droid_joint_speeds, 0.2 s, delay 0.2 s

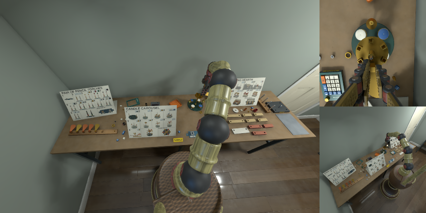R joints 42 41 19 57 -2 63 -111, 587 -507 191, -2 -1 -100, 94 -35 -2, 11. Torso joints 273. Base. Camera 48 157 938, 57 -22 -79, -36 -93 0

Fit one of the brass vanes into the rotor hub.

[0.00, -0.01, 0.00, 0.01, 0.00, -0.01, 0.00, 0.80, 0.000, 0.000, 0.000, 0.00]
